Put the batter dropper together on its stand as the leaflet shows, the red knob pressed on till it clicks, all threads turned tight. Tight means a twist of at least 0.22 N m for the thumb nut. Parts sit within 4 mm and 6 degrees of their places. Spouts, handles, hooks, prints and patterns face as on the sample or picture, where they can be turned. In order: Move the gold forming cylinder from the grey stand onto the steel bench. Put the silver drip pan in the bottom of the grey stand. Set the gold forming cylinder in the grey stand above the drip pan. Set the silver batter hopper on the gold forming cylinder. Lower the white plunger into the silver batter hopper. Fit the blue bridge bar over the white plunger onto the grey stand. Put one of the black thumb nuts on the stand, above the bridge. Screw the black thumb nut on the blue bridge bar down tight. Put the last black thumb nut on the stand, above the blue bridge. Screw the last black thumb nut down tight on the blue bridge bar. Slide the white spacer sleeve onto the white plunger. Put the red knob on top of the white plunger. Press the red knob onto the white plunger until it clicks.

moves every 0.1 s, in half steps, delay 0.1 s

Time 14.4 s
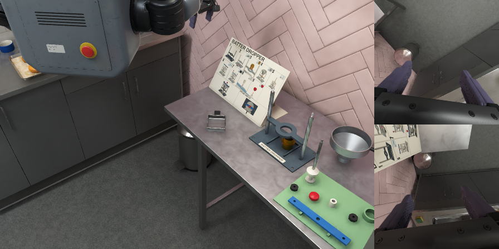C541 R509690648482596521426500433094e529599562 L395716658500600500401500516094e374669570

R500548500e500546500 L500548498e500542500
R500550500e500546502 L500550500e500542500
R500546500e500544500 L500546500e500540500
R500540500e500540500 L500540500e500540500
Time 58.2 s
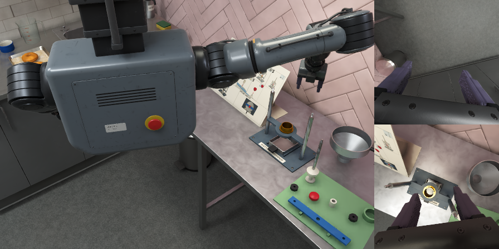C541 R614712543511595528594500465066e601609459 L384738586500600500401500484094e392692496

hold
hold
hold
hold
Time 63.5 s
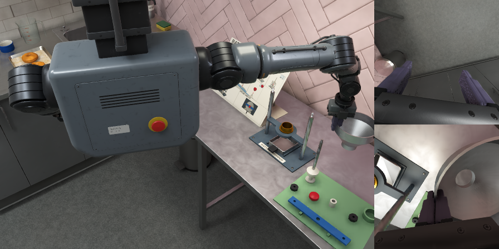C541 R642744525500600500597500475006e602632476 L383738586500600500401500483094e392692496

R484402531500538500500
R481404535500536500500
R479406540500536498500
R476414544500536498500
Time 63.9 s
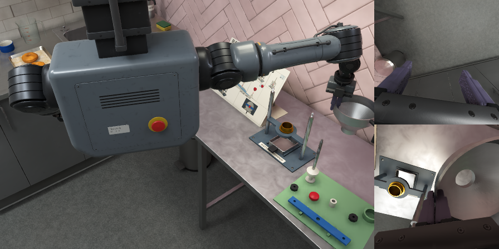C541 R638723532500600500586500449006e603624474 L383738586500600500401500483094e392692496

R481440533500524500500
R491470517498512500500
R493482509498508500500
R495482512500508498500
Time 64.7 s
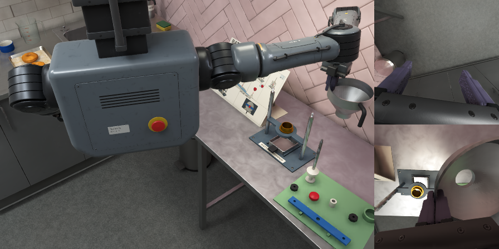C541 R633711540501600500574499433006e602626476 L383738586500600500401500483094e392692496

R495482512498508500500
R493482511498508500500e497494510 Le500500500
R493484511498508498500e495484512
R491482515498508498500e495480512 Le502500500
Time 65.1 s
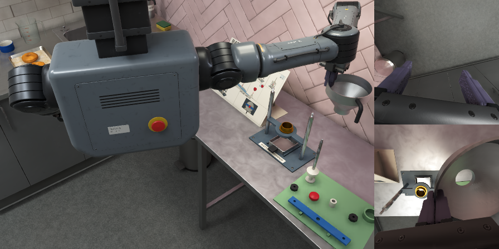C541 R632708542501600499570499429006e602626478 L383738586500600500401500483094e392691496

R488480519498508498500e495482514
R489480517498508498500
R491480515500508500500
R491482515500508500500
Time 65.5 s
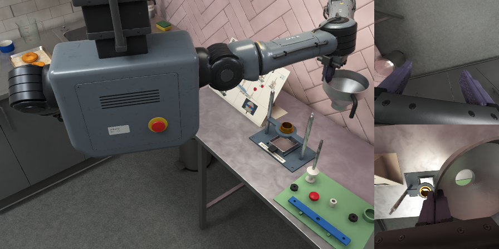C541 R630704546501600499565499424006e601622481 L383738586500600500401500483094e392692496

R491482515498508498500
R491482513498508498500
R486478521498512498500e486462521
R472468546498524498500e470436546
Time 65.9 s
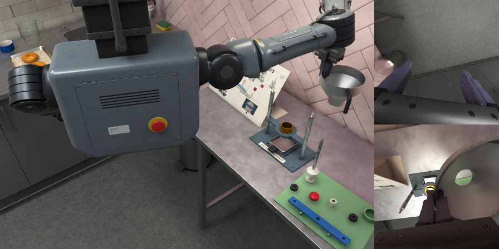C541 R627701550501600500559499419006e599616484 L383738586500600500401500483094e392692496

R454468569498532500500e455426567
R440494575498536500500e454454571
R437530561496536498500e465492559
R445562540498536498500e483520541
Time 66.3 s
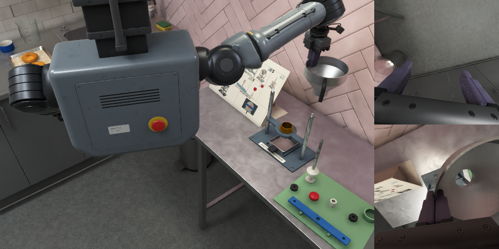C541 R615700564501600499535498406006e590608499 L383738586500600500401500483094e392691496

R456582521498538500500e492530525
R466592503498538500500
R473594492498536498500
R477596480498538500500
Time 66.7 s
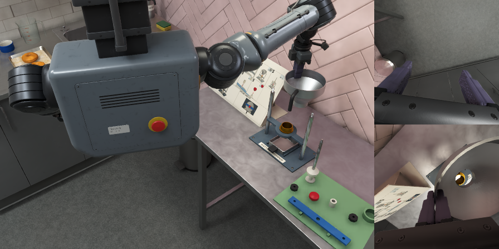C541 R607720567501600498508498400006e590615503 L383738586500600500401500483094e392692496

R482590476498536500500e502530506
R488572477498528500500e495516512
R493550483498520500500e493506511
R499522490496510500500e495504508
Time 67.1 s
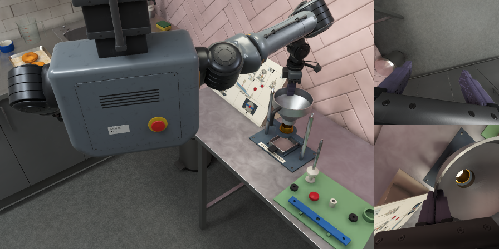C541 R603736562501600499485499401006e590621505 L383738586500600500401500483094e392692496

Re498500504
R502496500
hold
hold
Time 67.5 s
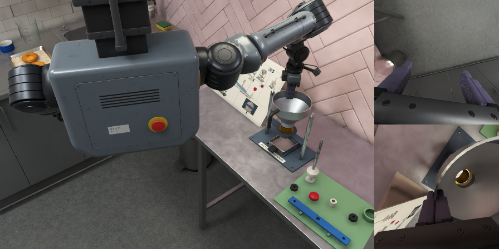C541 R603737562501600498484498401006e589621505 L383738586500600500401500483094e392691496

R502500498500502502500e500494498
R502504498e500494498
R502508498e496496506
R502508500498500500500e493498509
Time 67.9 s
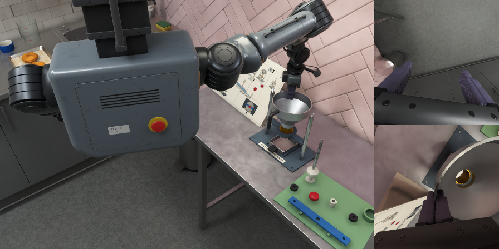C541 R604738562500600499483499401006e589621505 L383738586500600500401500483094e392692496

R500508500e496498506
R500510498e496500506
R500510500e495504508
R500508500e495504508
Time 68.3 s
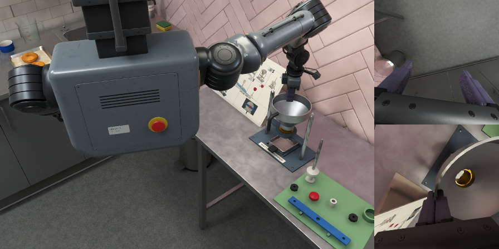C541 R604741562500600499483499401006e588622506 L383738586500600500401500483094e392692496

R500508500e493500509
R500508500e491496511
R500508500e491498511
R500508500e493496508
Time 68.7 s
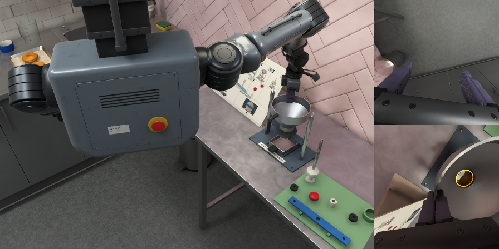C541 R604743562500600499483499401006e587622508 L383738586500600500401500483094e392691496

Re496500506
hold
hold
R500500500502500500516
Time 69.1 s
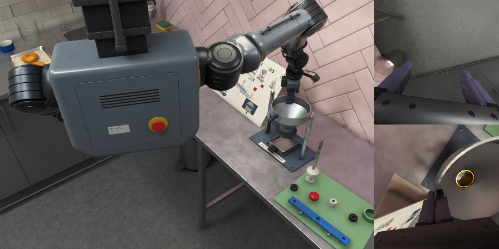C541 R604744562501600499483499401006e587622509 L383738586500600500401500483094e392692496

hold
hold
hold
hold
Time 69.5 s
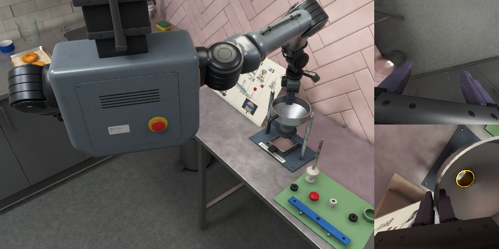C541 R604744562500600499483500401022e587622508 L383738586500600500401500483094e392692496

hold
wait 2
R500476498e500480496
R500450496498502500512e505464484
R505428488498506494500
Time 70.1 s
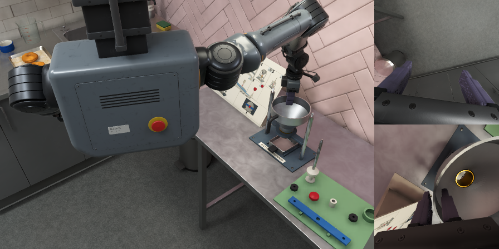C541 R604740561500600499483500401022e588618507 L383738586500600500401500483094e392692496

R506422470497512486500
R503436440496518480500
R501460414492520477500
R500478398490522475500
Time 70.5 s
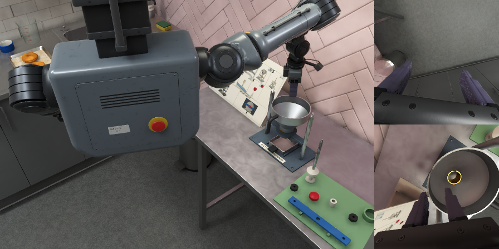C541 R604726552512599497473500404034e593610494 L383738586500600500401500483094e392692496

R500484396490522475500e516478451
R502486394490522475500e505470468
R505490392488522475500e497468482
R509494392488522477500e495476492
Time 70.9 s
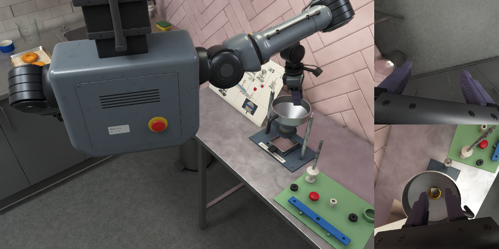C541 R604722530528595487458500409034e595605486 L383738586500600500401500483094e392692496

R514500395488522479500e496484496
R520508397486522479500e498498504
R524516404486522479500
R524522422487518483500
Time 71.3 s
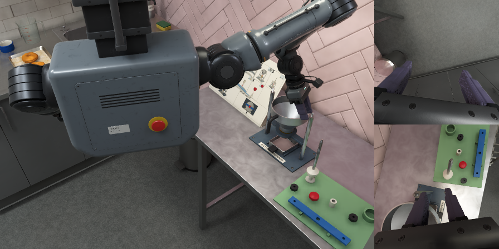C541 R608723507540587472443500418034e595604486 L383738586500600500401500483094e392692496

R521520443489514489500
R512512469494508494500
hold
hold
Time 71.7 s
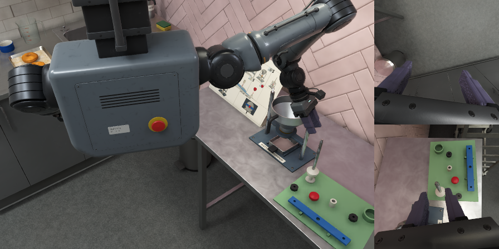C541 R612726496544582464436500423034e596607486 L383738586500600500401500483094e392692496

hold
hold
hold
R500500502
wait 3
R504512494
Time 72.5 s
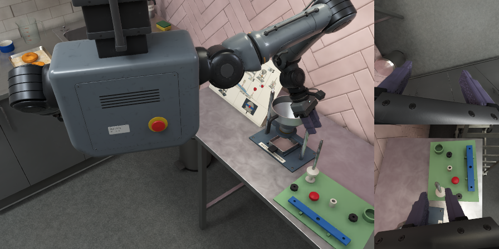C541 R611726497544582464436500423034e596607486 L383738586500600500401500483094e392692496

R511526487
R520540481498500500500
R526546480
R524544480
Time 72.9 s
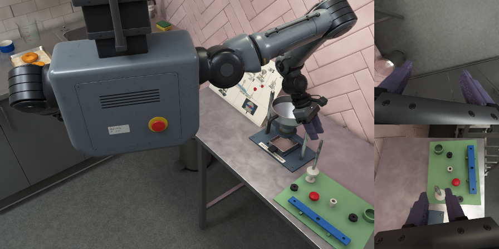C541 R615734493544582463436499423034e598614485 L383738586500600500401500483094e392692496

R520538481
R515528487
R511518493
R504508496
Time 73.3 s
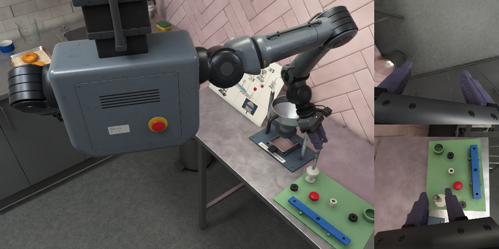C541 R619741490544582463436499423034e599619484 L383738586500600500401500483094e392692496

hold
hold
R500500502500500500466
R500500500
hold
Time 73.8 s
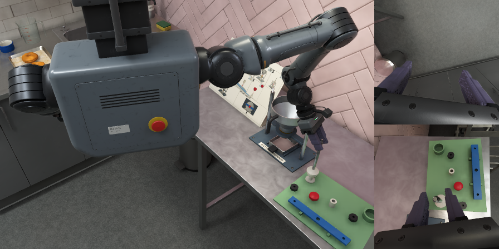C541 R619741490544582463436499423030e599619484 L383738586500600500401500483094e392692496

hold
hold
hold
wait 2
R500486500
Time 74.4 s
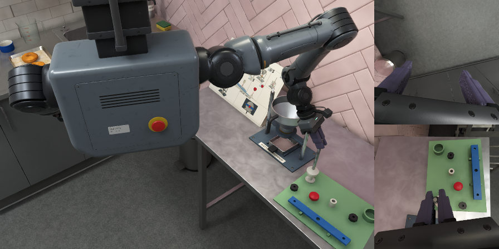C541 R619741490544582463436499423012e599619484 L383738586500600500401500483094e392692496

R500468502
R498446506
R493428508
R487412515
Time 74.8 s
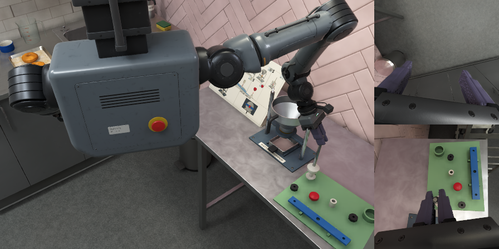C541 R618733491544582463436500423012e596607486 L383738586500600500401500483094e392692496

R482406521500498500500e464412503
R480408526500486500500
R480416530500472500500
R481422533500466500500
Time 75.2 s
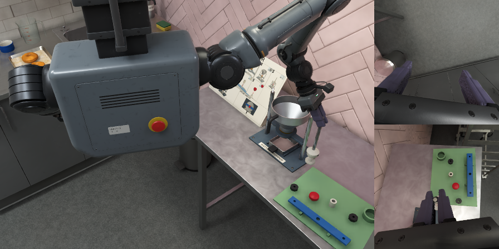C541 R614713496547582467442500418012e588588485 L383738586500600500401500483094e392692496

R483424537500464500500
R483424541500464500500
R480426545500464498500e483462457
R480428549500464498500e507486442
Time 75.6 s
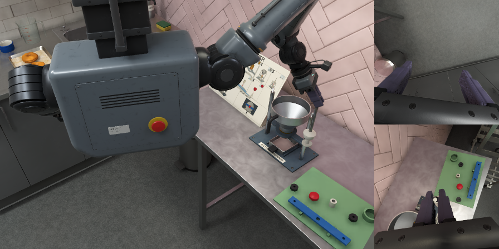C541 R610696504554582481467500406012e581576477 L383738586500600500401500483094e392692496

R482432553500464500500e502486450
R483436561500466500500e486478469
R483442567500464500500e494490475
R484460575500464500500e513512487
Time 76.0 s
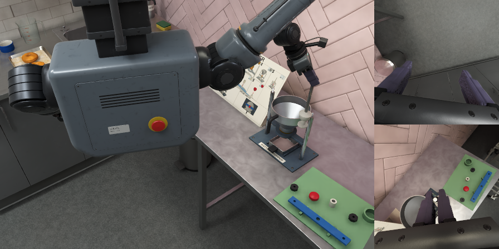C541 R606681517557582496493500400012e581573469 L383738586500600500401500483094e392692496

R486480581500464500500
R490512579502464500500
R492542572502464500500
R493564558500464500500
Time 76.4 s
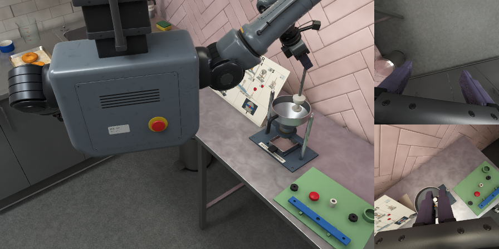C541 R603680534556582512521500402012e585578473 L383738586500600500401500483094e392691496

R495576544500464500500
R496584530502464500500
R494584520502466500500
R495570512500472500500
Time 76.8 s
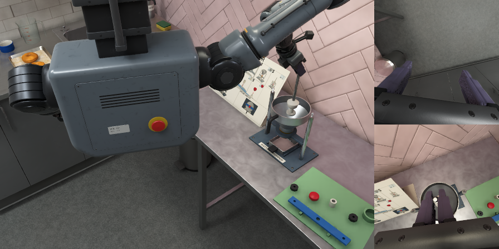C541 R602699543550582528549500413012e591589476 L383738586500600500401500483094e392691496

R496552506500478500500
R498528502500488500500
hold
hold
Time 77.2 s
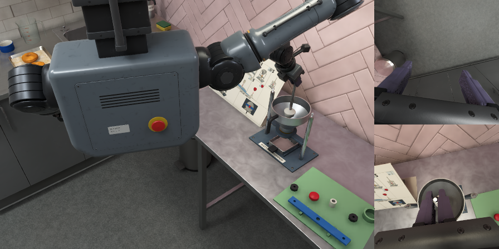C541 R602706544547582533558500418012e593593476 L383738586500600500401500483094e392691496

R500500500
hold
R500502500
R500506500
R500508500
